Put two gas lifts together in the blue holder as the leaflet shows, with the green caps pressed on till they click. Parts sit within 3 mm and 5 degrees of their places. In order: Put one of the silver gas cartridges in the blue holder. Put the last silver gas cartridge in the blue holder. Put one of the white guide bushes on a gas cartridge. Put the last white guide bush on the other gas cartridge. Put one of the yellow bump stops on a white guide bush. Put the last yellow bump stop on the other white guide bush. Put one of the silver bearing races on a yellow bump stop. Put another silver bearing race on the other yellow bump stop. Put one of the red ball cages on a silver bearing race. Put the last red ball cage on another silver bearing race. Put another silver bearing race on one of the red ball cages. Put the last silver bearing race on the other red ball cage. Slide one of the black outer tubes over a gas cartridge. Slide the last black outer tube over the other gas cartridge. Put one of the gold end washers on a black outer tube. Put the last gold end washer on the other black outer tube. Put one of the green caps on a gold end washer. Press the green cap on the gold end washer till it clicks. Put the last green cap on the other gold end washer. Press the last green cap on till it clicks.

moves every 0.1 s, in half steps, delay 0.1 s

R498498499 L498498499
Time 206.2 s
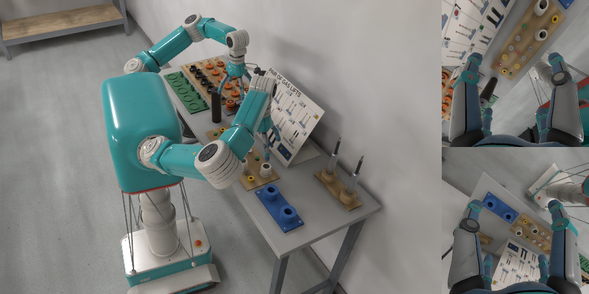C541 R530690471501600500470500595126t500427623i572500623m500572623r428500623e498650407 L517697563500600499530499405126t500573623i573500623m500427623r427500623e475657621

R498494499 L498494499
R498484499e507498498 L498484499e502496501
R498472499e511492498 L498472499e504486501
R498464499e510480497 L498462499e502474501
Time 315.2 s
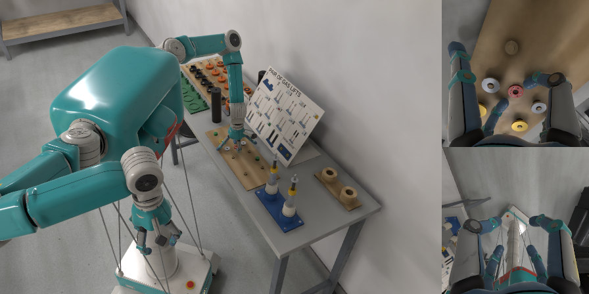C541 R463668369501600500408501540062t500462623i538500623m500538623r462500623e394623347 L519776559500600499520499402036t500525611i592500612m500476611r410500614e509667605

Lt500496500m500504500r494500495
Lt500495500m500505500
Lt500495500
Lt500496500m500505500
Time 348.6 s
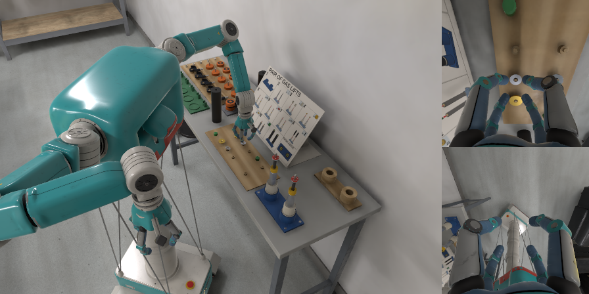C541 R463668369501600500408501540062t500462623i538500623m500538623r462500623e394623347 L527765564500600500466500406035t500524623i524500624m500476624r476500623e506659610

L500528500
L500522500
L500514500
L500506500
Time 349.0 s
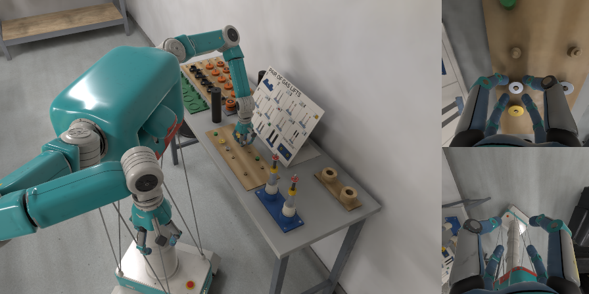C541 R463668369501600500408501540062t500462623i538500623m500538623r462500623e394623347 L527772564500600500466500406035t500524623i524500624m500476624r476500623e507664608

hold
hold
Lt500495500i495500500m500505500r504500500
Li494500500m500506500r505500500
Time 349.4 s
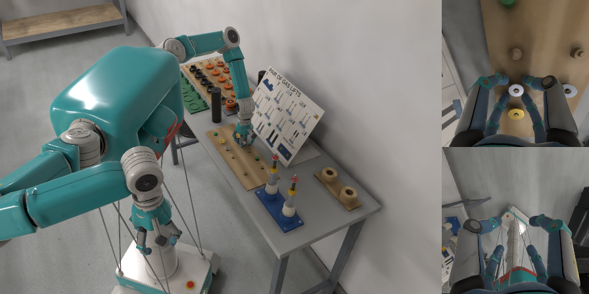C541 R463668369501600500408501540062t500462623i538500623m500538623r462500623e394623347 L528773564500600500466500406035t500524623i524500624m500476624r476500623e507665608

Lt500495500i494500500m500506500
Lt500496500i496500499r505500500
Lt500497499i495500498m500505498r504500499
Lt500497499
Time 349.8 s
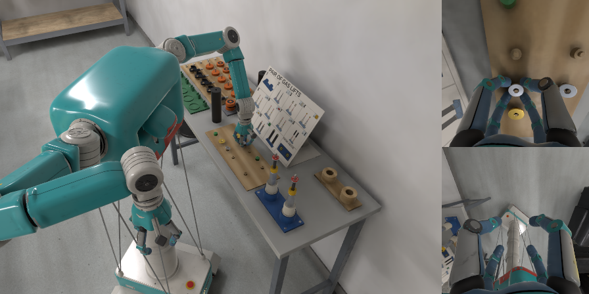C541 R463668369501600500408501540062t500462623i538500623m500538623r462500623e394623347 L528773564500600500466500406024t500519623i518500624m500482624r480500623e507665608

Lt500497499i496500499m500505498r503500499
hold
hold
L498490499
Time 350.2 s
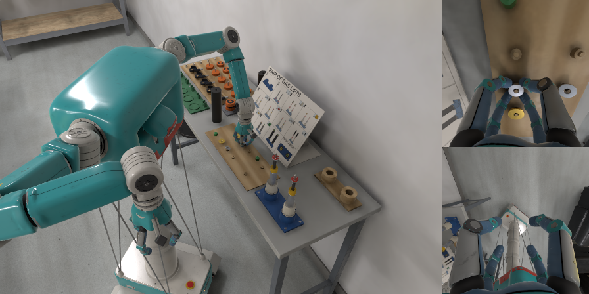C541 R463668369501600500408501540062t500462623i538500623m500538623r462500623e394623347 L528773564500600500466500406022t500518623i517500623m500483623r481500623e507665608

L498478499r504500498
L501460496
L507444488e503464503
L520430469e513460494
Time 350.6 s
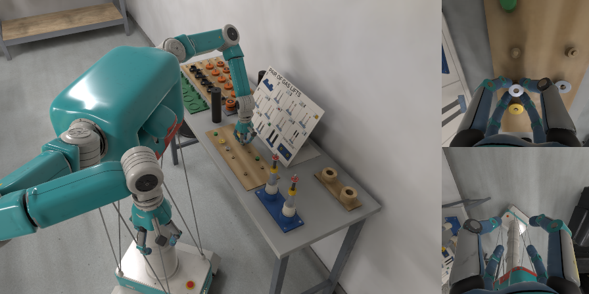C541 R463668369501600500408501540062t500462623i538500623m500538623r462500623e394623347 L528769563500600499466500406022t500518623i517500623m500483623r481500623e507662609

L531422450
L538424437
L541430430
L542434426
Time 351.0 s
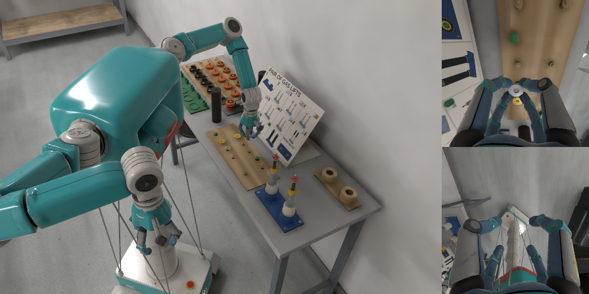C541 R463668369501600500408501540062t500462623i538500623m500538623r462500623e394623347 L534753554501600500466500406022t500518623i517500623m500483623r481500623e510655606

L543438424
L542440420
L540442419
L538442418
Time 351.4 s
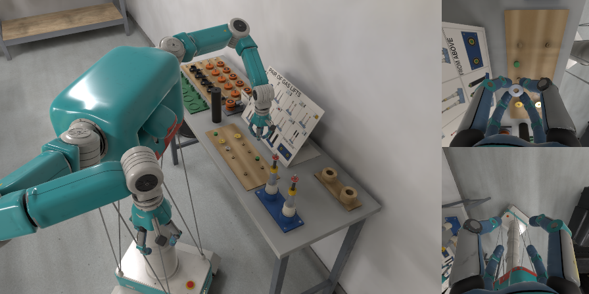C541 R463668369501600500408501540062t500462623i538500623m500538623r462500623e394623347 L543740537500600500466500406022t500518623i517500623m500483623r481500623e518653597

L537442418m499503499r503500499
L535444417
L534444414
L532444414498500499500e529480426
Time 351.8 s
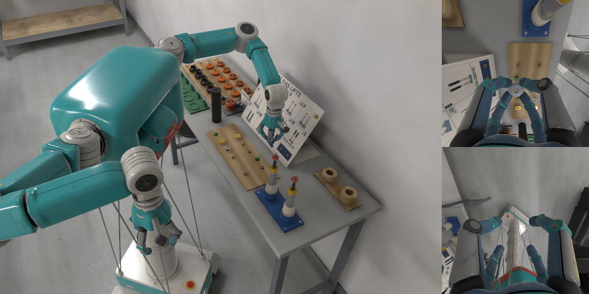C541 R463668369501600500408501540062t500462623i538500623m500538623r462500623e394623347 L552728519500600500466500406022t500518623i517500623m500483623r481500623e526651583

L528444412e526478422
L524446411e521488418
L519450407e516492414
L515456406e512492409
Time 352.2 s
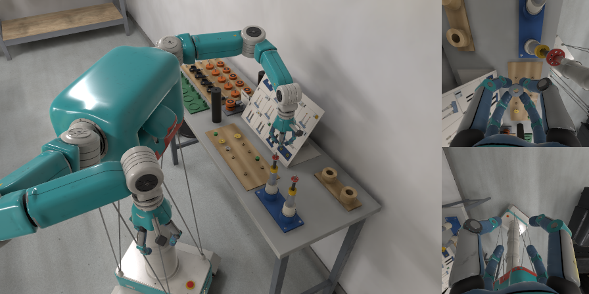C541 R463668369501600500408501540062t500462623i538500623m500538623r462500623e394623347 L558716499500600499466499406022t500518623i517500623m500483623r481500623e532648566

L514460403e505492404
L511470400e498492395
L506478398e491496390
L503488405e485506396
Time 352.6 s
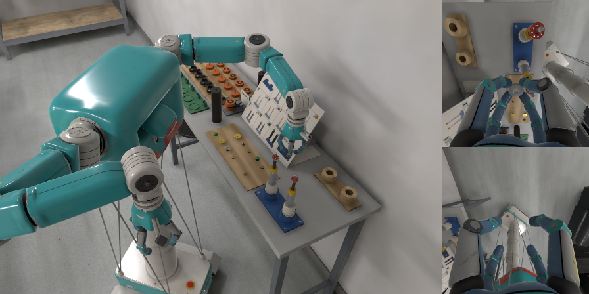C541 R463668369501600500409501540062t500462623i538500623m500538623r462500623e393623347 L562708478500600499466499406022t500518623i517500623m500483623r481500623e533646544

L503496416
L500504441
L499502461
L501500481
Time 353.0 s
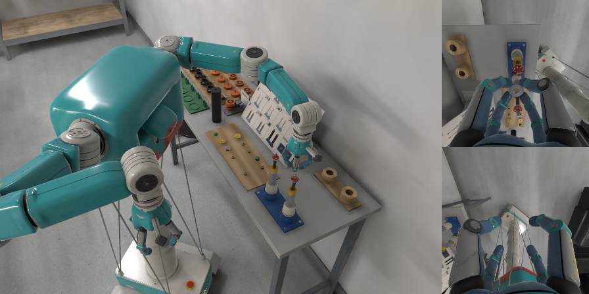C541 R463668369501600500408501540062t500462623i538500623m500538623r462500623e394623347 L562708459499600499466499406022t500518623i517500623m500483623r481500623e529648524

L501498492
L499498497
hold
hold
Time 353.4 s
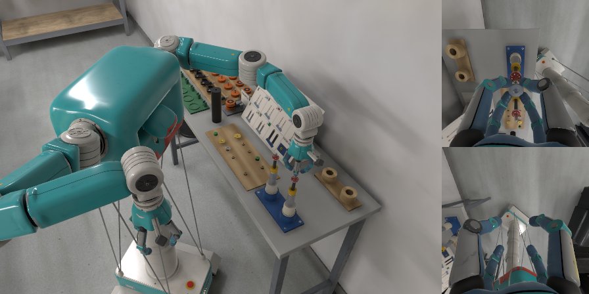C541 R463668369501600500408501540062t500462623i538500623m500538623r462500623e394623347 L562708457500600499466499406022t500518623i517500623m500483623r481500623e527648520

hold
hold
L499512502
L499524502
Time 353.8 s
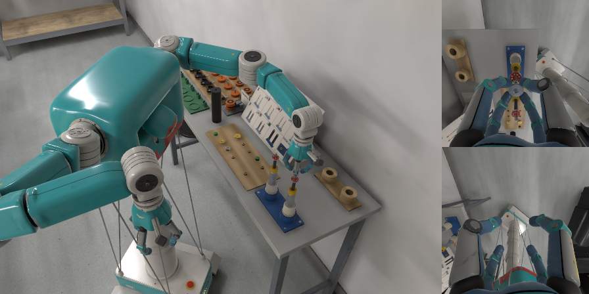C541 R463668369501600500408501540062t500462623i538500623m500538623r462500623e394623347 L562708457500600499466499406022t500518623i517500623m500483623r481500623e527648521

L500526500
L500520500
L497518501
L497518501
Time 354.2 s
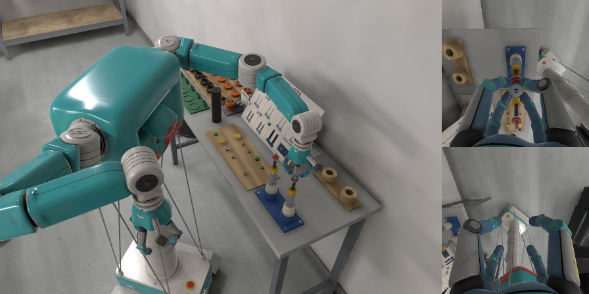C541 R463668369501600500408501540062t500462623i538500623m500538623r462500623e394623347 L563714457500600499466499406022t500518623i517500623m500483623r481500623e527651520

L497516501
L498512499
L498506499
hold
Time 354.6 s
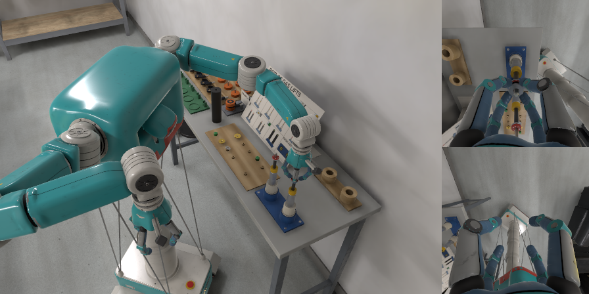C541 R463668369501600500408501540062t500462623i538500623m500538623r462500623e394623347 L563718457500600499466499406022t500518623i517500623m500483623r481500623e527653520

hold
hold
hold
Lm499502499r502501499
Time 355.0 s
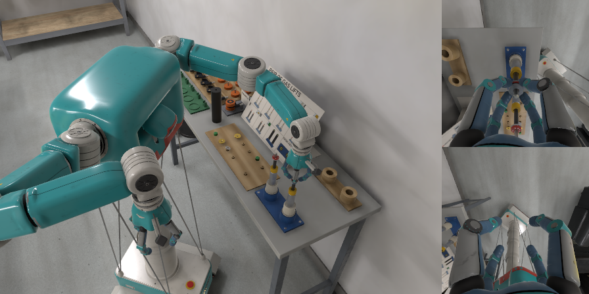C541 R463668369501600500408501540062t500462623i538500623m500538623r462500623e394623347 L563718457500600499466499406022t500518623i517500623m500483623r481500623e527654520

Lt500499500i499500500m500501500r501500500
Lt500501500i501500500m500499500r499500500
Lt500502500i502500500m500498500r498500500
Lt500503500i503500500m500497500r497500500
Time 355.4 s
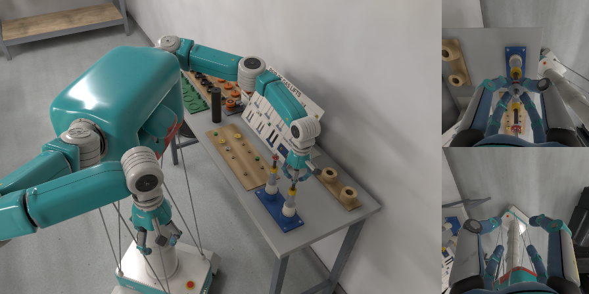C541 R463668369501600500408501540062t500462623i538500623m500538623r462500623e394623347 L563718457500600499466499406023t500518624i517500623m500482624r480500623e527654520

Lt500504500i505500500m500496500r496500500
Lt500505500i506500500m500494500
Lt500503500m500496500
hold
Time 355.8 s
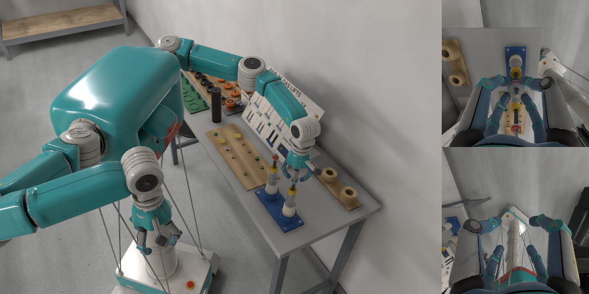C541 R463668369501600500408501540062t500462623i538500623m500538623r462500623e394623347 L563718457500600499466499406031t500523624i521500623m500479623r477500623e527654520

hold
hold
L497480501
L497460501
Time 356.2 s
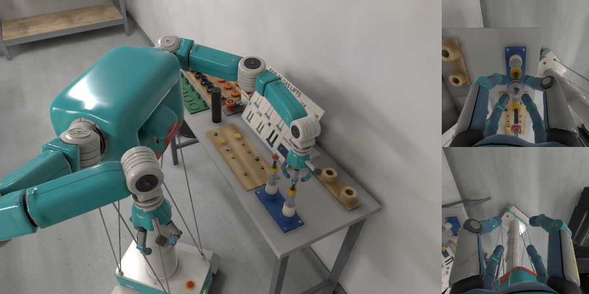C541 R463668369501600500408501540062t500462623i538500623m500538623r462500623e394623347 L563718457500600499466499406035t500524624i524500623m500476624r476500623e527654520

L493448514500498500500
L485448531500496500500
L472458558500494500500
L460472579500490500500
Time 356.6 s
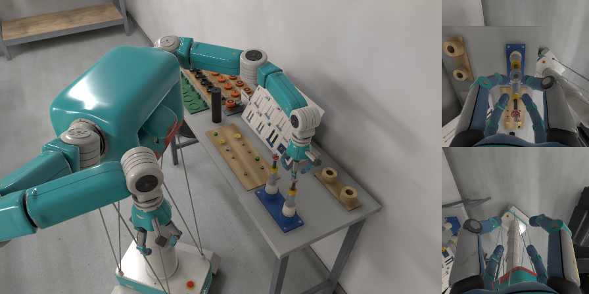C541 R463668369501600500408501540062t500462623i538500623m500538623r462500623e394623347 L561709460500600499467499405035t500524624i524500623m500476624r476500623e529648525

L454486592500488500500
L450498595500488500500
L450510595502488501500
L451518593501488503500
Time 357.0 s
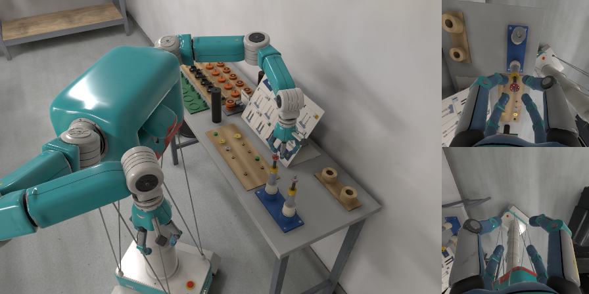C541 R463668369501600500408501540062t500462623i538500623m500538623r462500623e394623347 L552705478501600499475499403035t500524624i524500623m500476624r476500623e533643549

L452528589499488502500
L453534587500488500500
L452540585502488501500
L453544583501488503500
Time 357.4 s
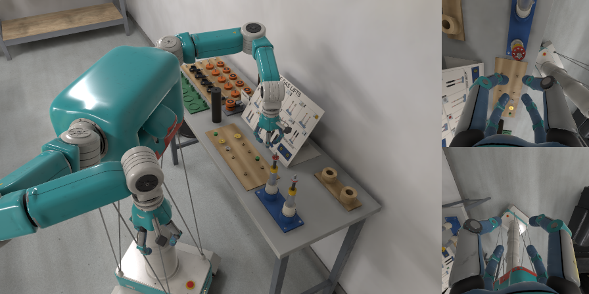C541 R463668369501600500408501540062t500462623i538500623m500538623r462500623e394623347 L542711498501600499484499401035t500524624i524500623m500476624r476500623e531644569

L456550580499486502500
L457554578500486500500
L455558575500486500500
L457562571500488500500
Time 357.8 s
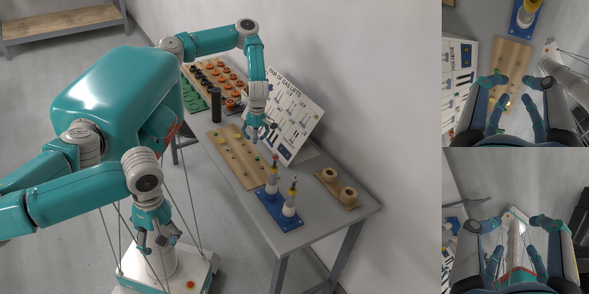C541 R463668369501600500408501540062t500462623i538500623m500538623r462500623e394623347 L532723516501600499494499400035t500524624i524500623m500476624r476500623e525648585

L460566568500488500500
L461568567502488501500
L459570566502488501500e472524536
L460572564500488500500e470524536
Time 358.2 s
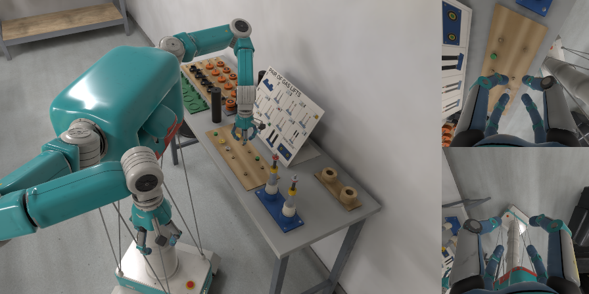C541 R463668369501600500408501540062t500462623i538500623m500538623r462500623e394623347 L523738531500600499504499400035t500524624i524500623m500476624r476500623e518653597

L461572565500488500500e468528535
L461570565500490500500e468524535
L463564561500490500500
L467554554500492500500
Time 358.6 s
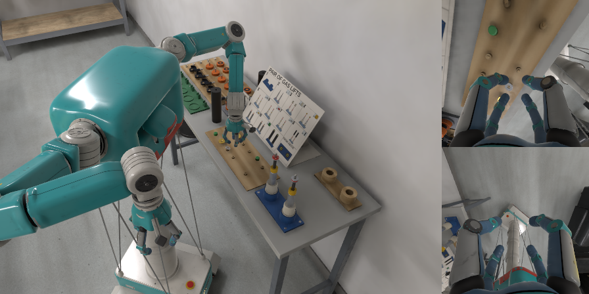C541 R463668369501600500408501540062t500462623i538500623m500538623r462500623e394623347 L515754545500600500512500401035t500524624i524500623m500476624r476500623e511659604

L473542544500494500500
L482528532
L489514517500498500500
hold
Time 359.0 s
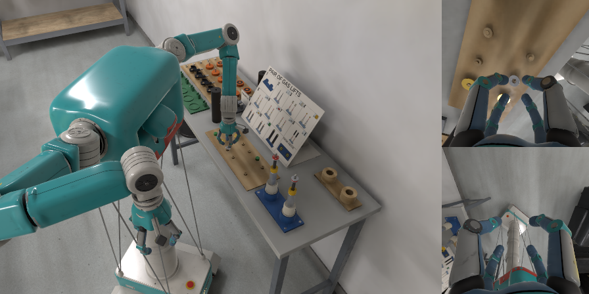C541 R463668369501600500408501540062t500462623i538500623m500538623r462500623e394623347 L509764554500600500517500401035t500524624i524500623m500476624r476500623e506662609

hold
hold
hold
L500512500
L499526502
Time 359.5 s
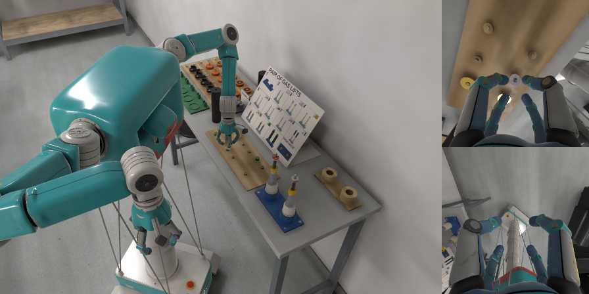C541 R463668369501600500408501540062t500462623i538500623m500538623r462500623e394623347 L509764555500600500518500402035t500524624i524500623m500476624r476500623e506662609

L499532502
L498530499
L498522499
L500514500
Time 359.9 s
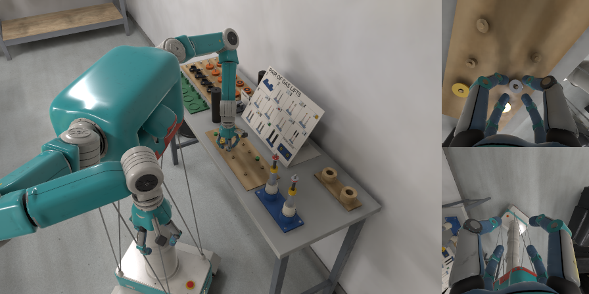C541 R463668369501600500408501540062t500462623i538500623m500538623r462500623e394623347 L509771555500600499518500402035t500524624i524500623m500476624r476500623e506667608

L496506501
L492500499
L492498499
L492498497
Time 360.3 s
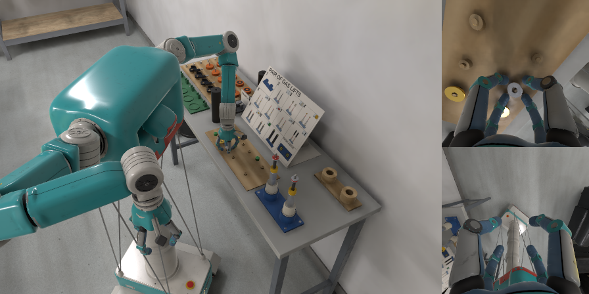C541 R463668369501600500408501540062t500462623i538500623m500538623r462500623e394623347 L508773555500600500517500402035t500524624i524500623m500476624r476500623e506669607

hold
hold
L504498501
L508498503
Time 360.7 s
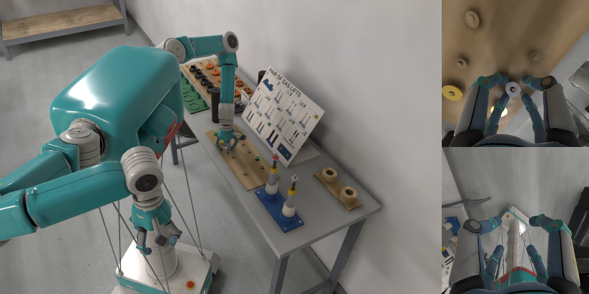C541 R463668369501600500408501540062t500462623i538500623m500538623r462500623e394623347 L507773555500600499518500402035t500524624i524500623m500476624r476500623e506669607

hold
L502496501
hold
hold
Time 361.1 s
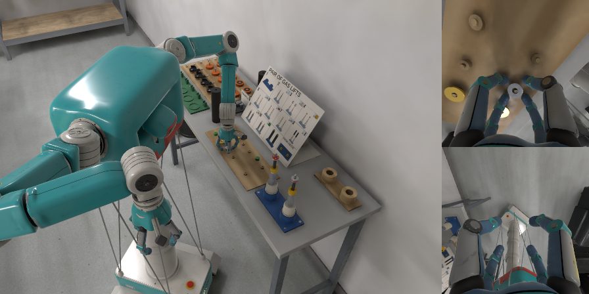C541 R463668369501600500408501540062t500462623i538500623m500538623r462500623e394623347 L508773555500600499518500402035t500524624i524500623m500476624r476500623e506669607

hold
L496498501
L492498499
L492496499
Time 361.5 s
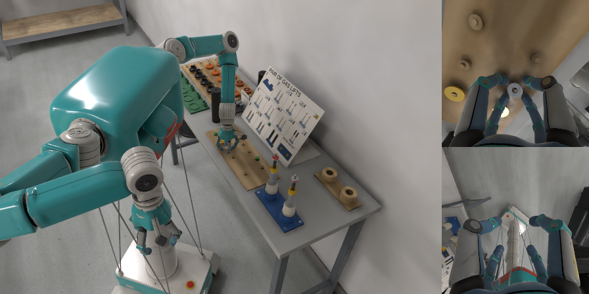C541 R463668369501600500408501540062t500462623i538500623m500538623r462500623e394623347 L508773555500600500517500402035t500524624i524500623m500476624r476500623e506669607

L492496497
L496498499
hold
L504498501
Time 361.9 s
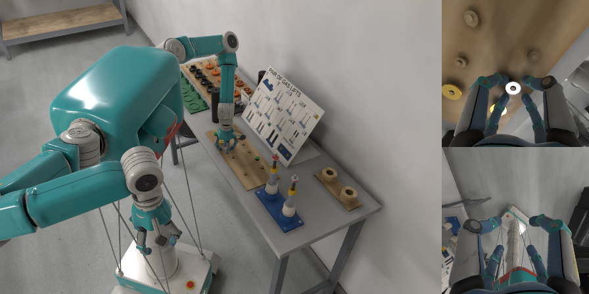C541 R463668369501600500408501540062t500462623i538500623m500538623r462500623e394623347 L507773554500600500518500402035t500524624i524500623m500476624r476500623e506669607

L508498501
L508498501
hold
hold
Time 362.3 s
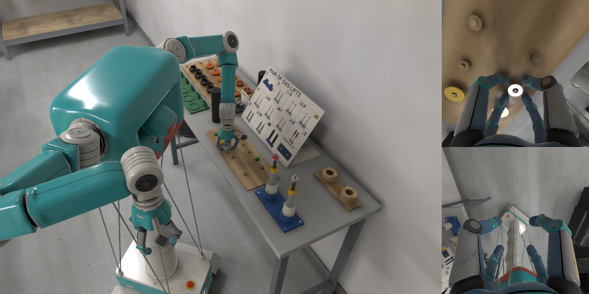C541 R463668369501600500408501540062t500462623i538500623m500538623r462500623e394623347 L508773555500600500518500402035t500524624i524500623m500476624r476500623e506669607

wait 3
L499498502t500495500i495500500m500505500r504500500
Lt500494500m500506500r505500500
Lt500494500i494500500r505500500
Lt500496500i495500500m500504500r505500500
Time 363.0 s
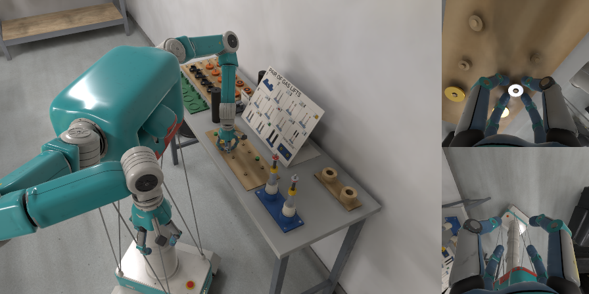C541 R463668369501600500408501540062t500462623i538500623m500538623r462500623e394623347 L508773555500600499518499402029t500521624i521500624m500479624r478500623e506669607

Lt500497498i495500498m500505498r504500498
Lt500497498i496500498m500505498
Lt500497498i496500498m500505498r503500498
Li497500499r503500499
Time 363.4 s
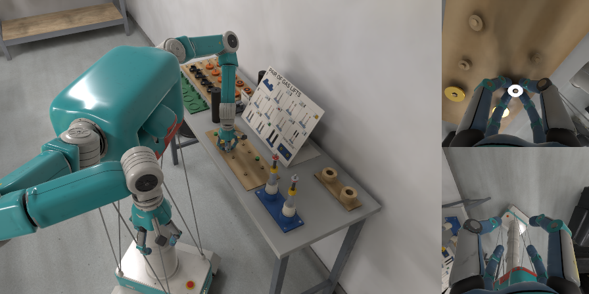C541 R463668369501600500408501540062t500462623i538500623m500538623r462500623e394623347 L508773555500600499518500402021t500517623i517500623m500483623r482500622e506669607

Lt500497500r503500500
hold
hold
L498490499
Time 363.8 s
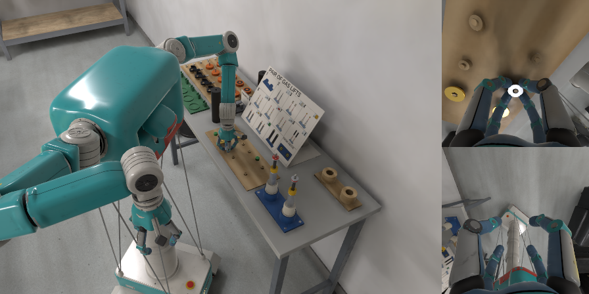C541 R463668369501600500408501540062t500462623i538500623m500538623r462500623e394623347 L508773555500600500518500402021t500517623i517500623m500483623r482500623e506669607

L498480499
L501462498501502498500t500498499i498500500m500503499r502500499
L505446491501504498500i499500500e507462505
L516432474500508500500m500502499r501500499
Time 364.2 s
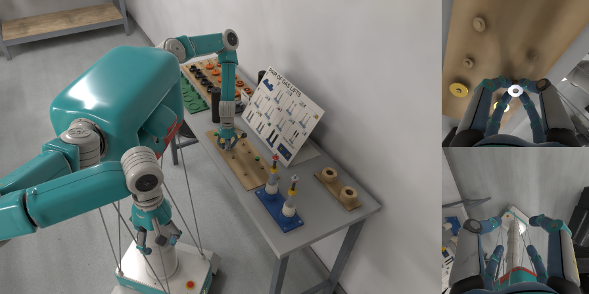C541 R463668369501600500408501540062t500462623i538500623m500538623r462500623e394623347 L508769555500600500517500401021t500517624i517500623m500483623r482500623e506666608

L526422458499510502500
L533422444499512502500t500499499
L538428437500514500500t500498499
L539432433500516500500i497500499m500504499r503500499
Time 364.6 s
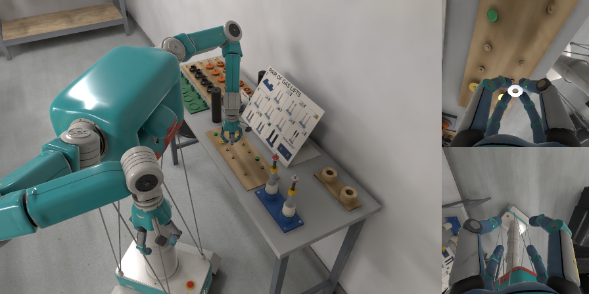C541 R463668369501600500408501540062t500462623i538500623m500538623r462500623e394623347 L513753546500600499510499400021t500517623i517500623m500482623r482500623e510658606

L540434432500516500500t500497499
L542434432500516500500
L542434432500516500500e537472452
L542434432500516500500
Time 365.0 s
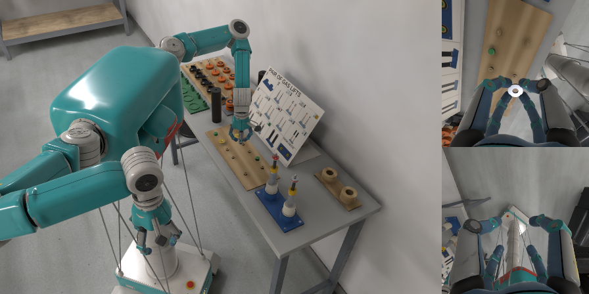C541 R463668369501600500408501540062t500462623i538500623m500538623r462500623e394623347 L522739532500600499497499400021t500517623i517500623m500483623r482500623e518654597

L542434432500516500500
L540434432500516500500
L540434432500516500500
L541434430500514500500
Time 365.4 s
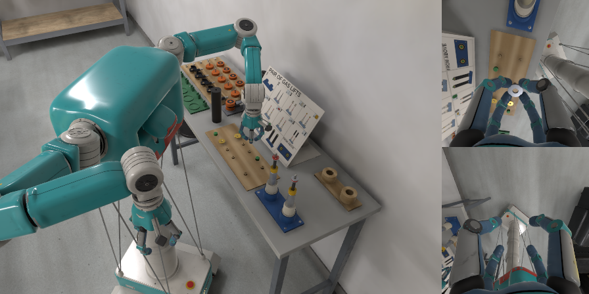C541 R463668369501600500408501540062t500462623i538500623m500538623r462500623e394623347 L532725517500600499485499401021t500517623i517500623m500483623r482500623e525648585

L541438428500514500500
L542446426498514499500
L543454422498514499500
L538468425501512498500
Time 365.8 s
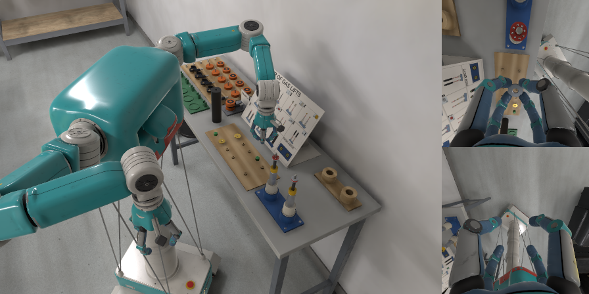C541 R463668369501600500408501540062t500462623i538500623m500538623r462500623e394623347 L541712501500600499474499403021t500517623i517500623m500483623r482500623e530644572

L534482431501510498500
L525494449500508500500
L515498469
L506500485
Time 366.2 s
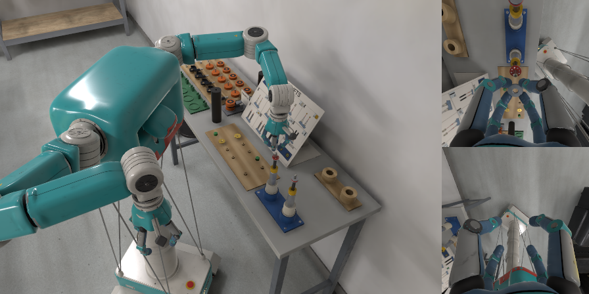C541 R463668369501600500408501540062t500462623i538500623m500538623r462500623e393623347 L548708486500600499467499406021t500517623i517500623m500483623r482500623e533644557

L500498494
L501498498499500497500
hold
hold
